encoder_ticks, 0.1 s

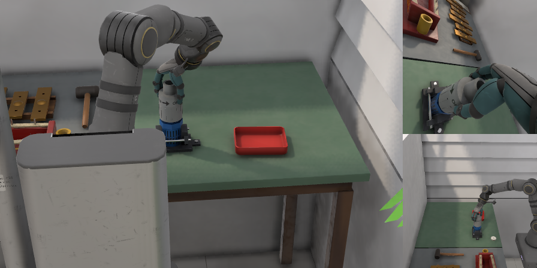R joints 31 15 -1 101 41 60 -95, 461 -135 142, -1 -2 -100, 74 67 -1, 48, tips 13 9 104, 20 70 105, 5 70 105. Torso joints 475. Base. Camera -970 -88 935, 84 -7 -53, -9 -100 -1
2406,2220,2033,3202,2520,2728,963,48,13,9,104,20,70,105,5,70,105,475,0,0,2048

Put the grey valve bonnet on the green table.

2423,2393,2080,2953,2415,3032,691,33,15,36,99,19,55,103,5,56,102,475,0,0,2048
